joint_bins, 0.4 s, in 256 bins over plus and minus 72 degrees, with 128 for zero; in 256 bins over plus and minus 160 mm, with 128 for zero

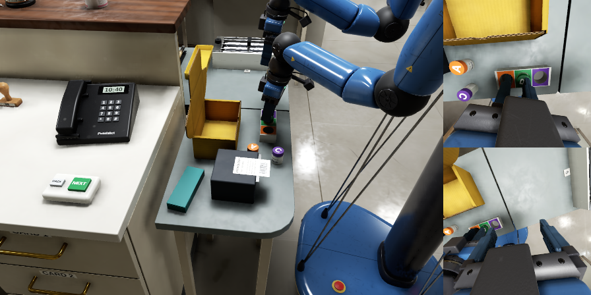R joints -7 1 115 -4 -109 5, 453 -187 194, 13 -5 -99, 0 -100 5, 94. L joints -39 6 87 -5 -86 33, 418 -32 70, 15 -1 -99, -10 -99 -1, 27. Torso joints 786. Base. Camera 315 800 657, 22 -72 -66, -96 -28 -2

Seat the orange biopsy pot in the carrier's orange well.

128 128 128 128 128 128 255 150 124 138 135 116 79 154 128 128 128 128
